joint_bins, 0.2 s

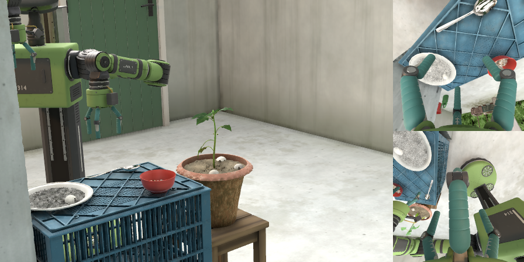R joints 133 -2 -98 67 -47 98 -110, 405 77 976, 0 0 -100, 0 -100 0, 102. L joints 77 71 -63 107 87 -102 69, 450 361 776, 10 1 -100, -56 83 -4, 96. Torso joints 484. Camera 2218 941 1262, -96 -15 -26, -15 99 -4

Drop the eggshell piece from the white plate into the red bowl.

129 128 128 129 128 128 129 255 129 101 125 94 115 131 119 231 128
